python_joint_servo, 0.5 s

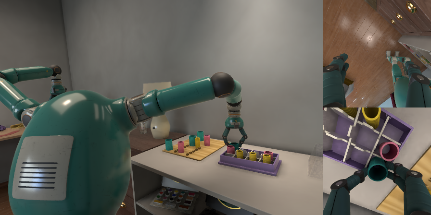R joints 117 121 -115 89 107 -73 -104, 334 -641 69, -1 2 -100, 0 100 2, 35, tips 0 -26 145, 12 26 147, -12 26 146. L joints 32 124 12 107 -52 97 -60, 376 379 300, 0 0 -100, 0 -100 0, 126, tips 0 75 145, 12 -74 147, -12 -74 147. Torso joints 408. Base. Camera -668 -456 404, 98 18 -12, 17 -98 -7
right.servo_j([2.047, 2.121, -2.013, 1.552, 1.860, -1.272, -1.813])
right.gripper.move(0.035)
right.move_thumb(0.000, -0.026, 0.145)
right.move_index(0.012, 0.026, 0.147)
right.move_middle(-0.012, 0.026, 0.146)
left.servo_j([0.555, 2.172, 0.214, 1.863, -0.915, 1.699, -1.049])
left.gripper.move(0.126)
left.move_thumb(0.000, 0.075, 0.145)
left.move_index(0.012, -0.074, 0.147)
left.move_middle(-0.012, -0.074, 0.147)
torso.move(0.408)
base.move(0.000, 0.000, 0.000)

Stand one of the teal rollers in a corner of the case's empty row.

right.servo_j([2.044, 2.121, -2.016, 1.556, 1.860, -1.265, -1.813])
right.gripper.move(0.047)
right.move_thumb(0.000, -0.033, 0.145)
right.move_index(0.012, 0.032, 0.147)
right.move_middle(-0.012, 0.032, 0.146)
left.servo_j([0.554, 2.173, 0.215, 1.863, -0.915, 1.698, -1.049])
